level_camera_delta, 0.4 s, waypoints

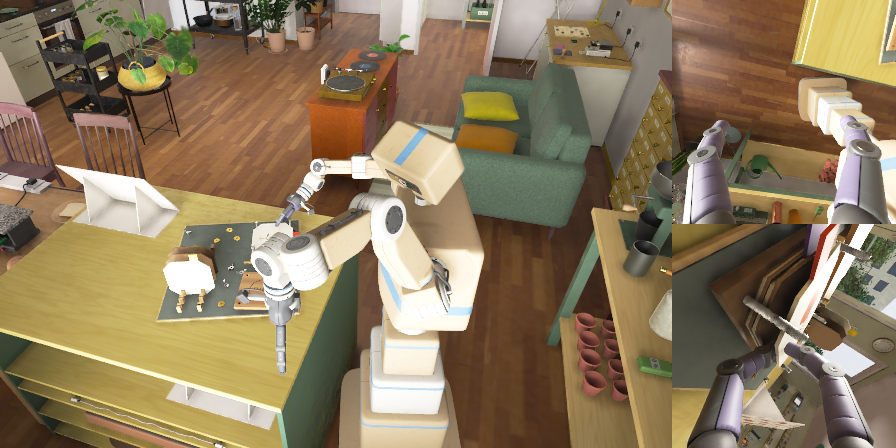R -253 1171 1453, -62 45 -64, 3 -80 -60, 2, tips 0 -11 147, 0 7 146. L -117 798 606, 0 100 0, 4 0 100, 126, tips 0 75 146, 0 -74 147. Base. Camera 1241, -1 63 78, 100 1 0

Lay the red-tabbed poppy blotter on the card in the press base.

R500500500500500499511t500494500i500505500 L500500500500500500500 B500500500
